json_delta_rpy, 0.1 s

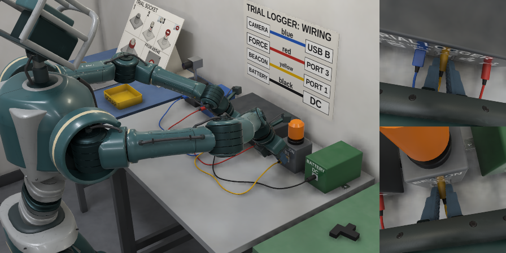R 658 -203 48, 54 0 -84, 0 -100 0, 12. L 657 -3 49, 55 0 -84, 0 -100 0, 13. Base. Camera -325 -1303 1006, 45 75 -49, 84 -54 -6

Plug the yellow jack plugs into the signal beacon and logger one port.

{"right": {"position": {"x": -0.4, "y": 0.0, "z": 0.2}, "grip": 0.00}, "left": {"position": {"x": -0.9, "y": 0.0, "z": -0.1}, "grip": 0.00}}
